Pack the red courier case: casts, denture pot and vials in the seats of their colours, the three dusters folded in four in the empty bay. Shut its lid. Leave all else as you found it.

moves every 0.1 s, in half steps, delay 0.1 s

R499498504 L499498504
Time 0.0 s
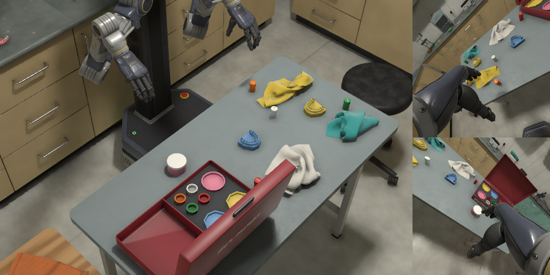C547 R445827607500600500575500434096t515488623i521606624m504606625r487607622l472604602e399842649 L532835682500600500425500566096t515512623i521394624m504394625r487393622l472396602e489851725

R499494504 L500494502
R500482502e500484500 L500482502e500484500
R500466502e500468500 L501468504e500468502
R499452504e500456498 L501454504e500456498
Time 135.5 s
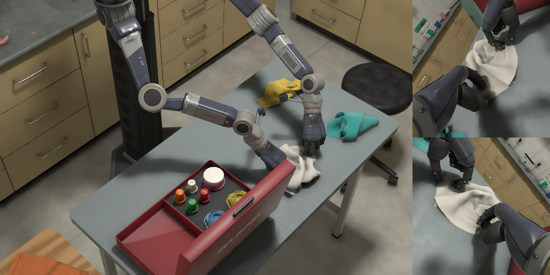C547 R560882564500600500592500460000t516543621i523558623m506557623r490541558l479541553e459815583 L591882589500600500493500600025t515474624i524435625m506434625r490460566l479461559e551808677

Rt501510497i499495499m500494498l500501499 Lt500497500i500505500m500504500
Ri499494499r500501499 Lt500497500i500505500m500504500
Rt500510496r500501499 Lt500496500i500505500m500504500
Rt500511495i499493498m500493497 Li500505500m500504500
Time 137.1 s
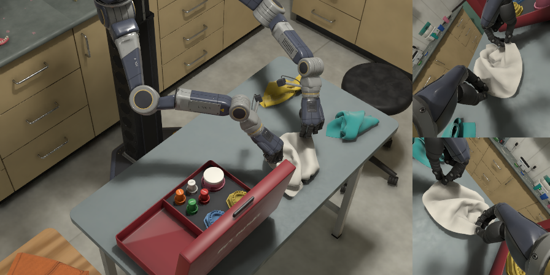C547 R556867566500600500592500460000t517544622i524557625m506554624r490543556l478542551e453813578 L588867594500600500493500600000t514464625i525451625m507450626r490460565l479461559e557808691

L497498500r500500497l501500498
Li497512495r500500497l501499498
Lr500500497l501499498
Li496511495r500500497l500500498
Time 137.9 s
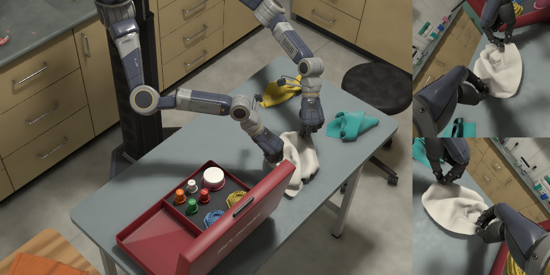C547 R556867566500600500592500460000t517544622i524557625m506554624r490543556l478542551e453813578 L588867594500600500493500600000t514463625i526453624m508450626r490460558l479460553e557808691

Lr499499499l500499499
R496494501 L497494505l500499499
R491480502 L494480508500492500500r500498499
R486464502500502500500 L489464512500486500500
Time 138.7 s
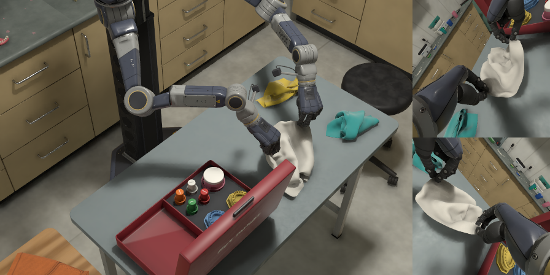C547 R552855566500600500591500458000t517544622i524557625m506554624r490543556l478542551e449812576 L584855598500600500479500598000t514462625i525453625m508450626r490457556l478458551e559808698

R470426502500504500500e487478479 L477424525500484500500
R468428506e487476479 L473426527500482500500
R462428512499502496500e478486484 L468428531496482498500
R456428517496504493500e472494490 L462428533492484497500
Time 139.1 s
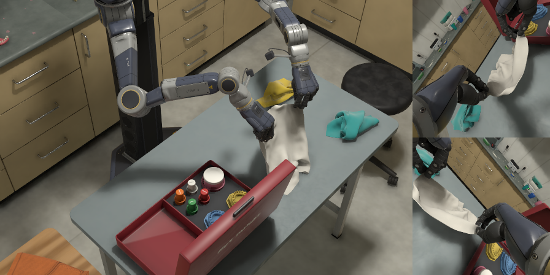C547 R545839566501600499590499456000t517544622i524557625m506554624r490543556l478542551e446808572 L579839604501600499467501594000t514462625i525453625m508450626r490457556l478458551e562805704

R450426522495504491500e471496491 L458426537490484495500
R447424525495504491500e471494491 L455426540490484495500
R444426528495504491500e472494490 L453428541492484497500
R444430530495502491500e474492491 L453430541492484497500
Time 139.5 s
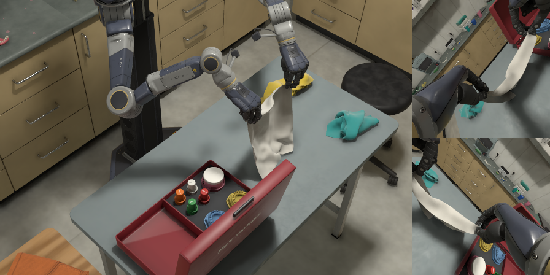C547 R535822571509600495588490453000t517544622i524557625m506554624r490543556l478542551e438808570 L570822612505600491455510589000t514462625i525453625m508450626r490457556l478458551e562805711

R446438532495502491500e476494494 L453436541492484494500
R447446533495502491500e480496496 L451446541492484494500
R445458538496502493500e480500499 L448458543493488495500
R443466542498500494500e480502502 L447466546495494497500
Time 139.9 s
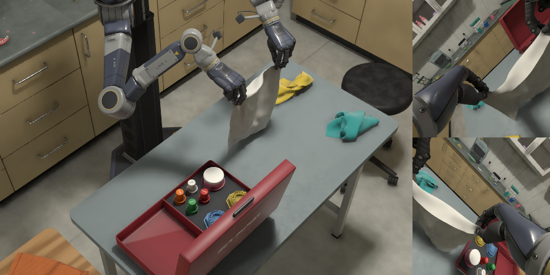C547 R523809578516598491586482452000t517544622i524557625m506554624r490543556l478542551e432807569 L560810620510598485445518582000t514462625i525453625m508450626r490457556l478458551e563804714

R443472545498500494500e481504503 L446472548495496497500
R446476545498500494500e483504502 L447478546495496497500
R454480538498500494500 L455482540496496495500
R466486528498500494500 L464486529497498497500
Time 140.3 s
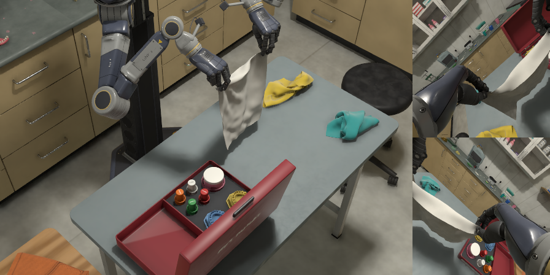C547 R511803587521597488585476453000t517544622i524557625m506554624r490543556l478542551e428808569 L549804630514597480442524578000t514462625i525453625m508450626r490457556l478458551e563804716

R482494516 L481492514499500498500
hold
hold
hold
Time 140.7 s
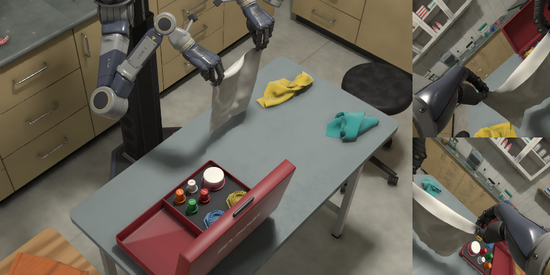C547 R508802589523596487584474453000t517544622i524557625m506554624r490543556l478542551e426809570 L546802633515597479442526578000t514462625i525453625m508450626r490457556l478458551e563804715

R498498501
hold
R496498501 L496498501
L496500501
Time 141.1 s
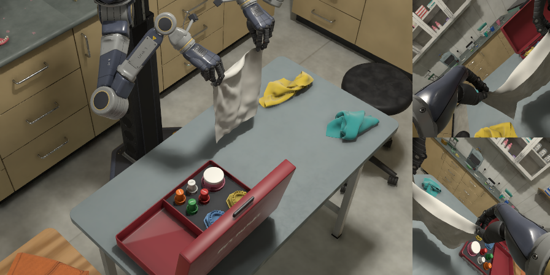C547 R508802589523597488584474453000t517544622i524557625m506554624r490543556l478542551e426808570 L546802633515597480442526578000t514462625i525453625m508450626r490457556l478458551e563804715

R498498501
hold
hold
hold
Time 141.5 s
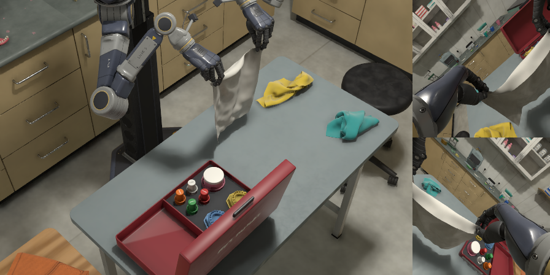C547 R508802589523597488584474453000t517544622i524557625m506554624r490543556l478542551e426808570 L546802633515597480443526578000t514462625i525453625m508450626r490457556l478458551e563804715

hold
hold
hold
hold
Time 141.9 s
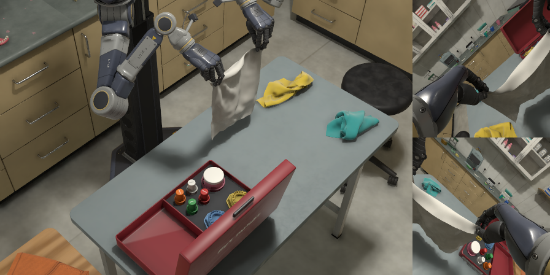C547 R508802589523597488584474453000t517544622i524557625m506554624r490543556l478542551e426808570 L546802633515597480442526578000t514462625i525453625m508450626r490457556l478458551e563804715

hold
hold
hold
hold
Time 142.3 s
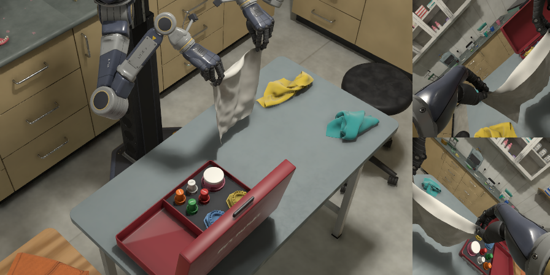C547 R508802589523597488584474453000t517544622i524557625m506554624r490543556l478542551e426808570 L546802633515597480442526578000t514462625i525453625m508450626r490457556l478458551e563804715

hold
hold
hold
hold
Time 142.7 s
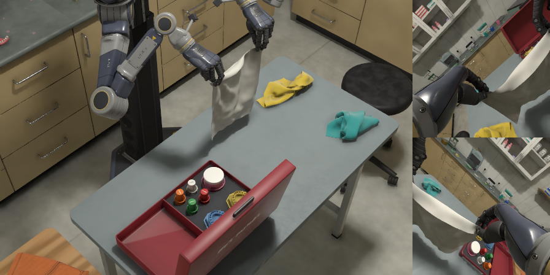C547 R508802589523597488584474453000t517544622i524557625m506554624r490543556l478542551e426808570 L546802633515597480442526578000t514462625i525453625m508450626r490457556l478458551e563804715

hold
hold
hold
hold
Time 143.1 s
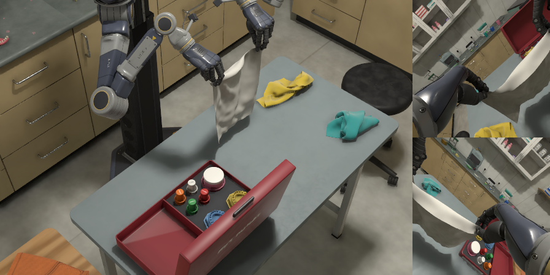C547 R508802589523597488584474453000t517544622i524557625m506554624r490543556l478542551e426808570 L546802633515597480442526578000t514462625i525453625m508450626r490457556l478458551e563804715

hold
hold
hold
hold
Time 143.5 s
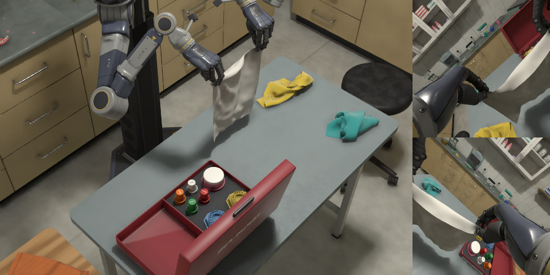C547 R508802589523597488584474453000t517544622i524557625m506554624r490543556l478542551e426808570 L546802633515597480442526578000t514462625i525453625m508450626r490457556l478458551e563804715

hold
hold
hold
hold
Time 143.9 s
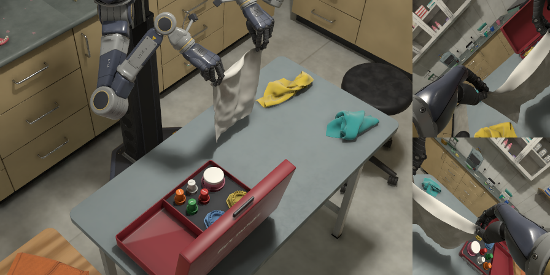C547 R508802589523597488584474453000t517544622i524557625m506554624r490543556l478542551e426808570 L546802633515597480442526578000t514462625i525453625m508450626r490457556l478458551e563804715

hold
hold
hold
hold
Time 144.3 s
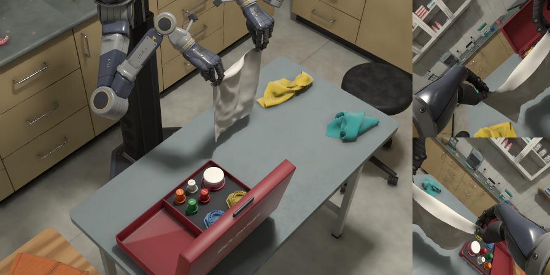C547 R508802589523597488584474453000t517544622i524557625m506554624r490543556l478542551e426808570 L546802633515597480442526578000t514462625i525453625m508450626r490457556l478458551e563804715

hold
R498514501500506500500 L502514506500494500500
R503532500500512503500 L507530508501488502500
R506544500500514503500 L509542508501486502500
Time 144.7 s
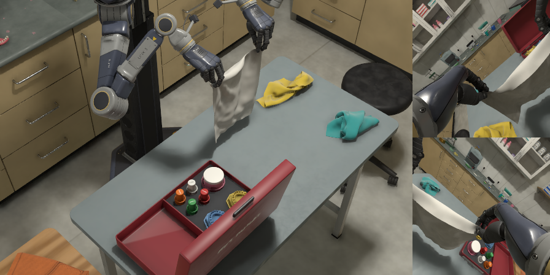C547 R508805589522597487583474450000t517544622i524557625m506554624r490543556l478542551e426809570 L546805633516597480440525576000t514462625i525453625m508450626r490457556l478458551e563804715

R509548498501512502500e490522516 L515550505501486502500e483524523
R515550490504508505500 L520552493504492505500
R524550479504502507500 L525550480507498505500
R533550471504500507500 L533550471507500505500
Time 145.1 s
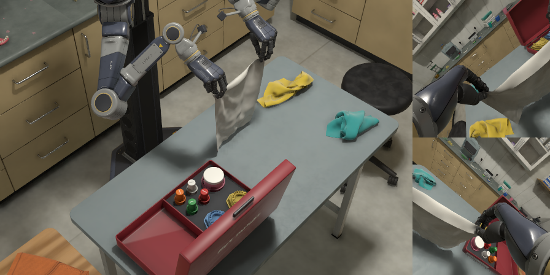C547 R511815587518598487580478444000t517544622i524557625m506554624r490543556l478542551e425814573 L550816633515598484434522572000t515462625i525453625m508450626r490457556l478458551e559810719

R535548467505500506500 L538550467507500505500
R535546470504500505500 L536546468505500506500
R533546471504500505500e504502502 L533544471504500505500e497502497
R533544471503500503500e507500499 L532544472503500503500e499500496
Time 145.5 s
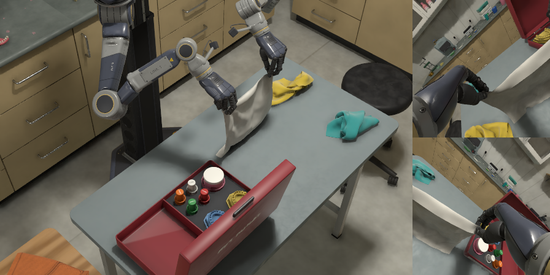C547 R519827580513599491581484443000t517544622i524557625m506554624r490543556l478542551e425816575 L558827625510599489433515573000t515462625i525453625m508450626r490457556l478458551e557812719

R533542471503500503500 L532542472503500503500
R533542474503500503500 L532542472503500503500
R533542471503500503500 L533542471503500503500
R533542471503500503500 L533542471503500503500
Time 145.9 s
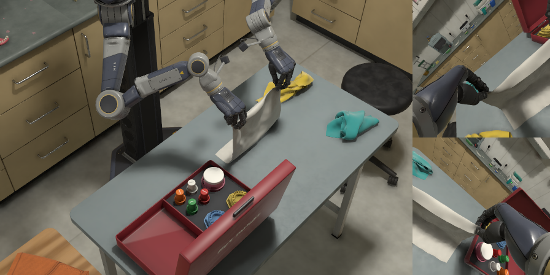C547 R527836574509599493581488443000t517544622i524557625m506554624r490543556l478542551e428816576 L566837619508599492433511573000t515462625i526453625m508450626r490457556l478458551e557813717

R533542471503500503500 L533542471503500503500
R535546470504500505500 L535546470504500505500e504494475
R536548468504500505500 L536550468504500505500e506490471
R538550467502500506500 L538550467504500505500
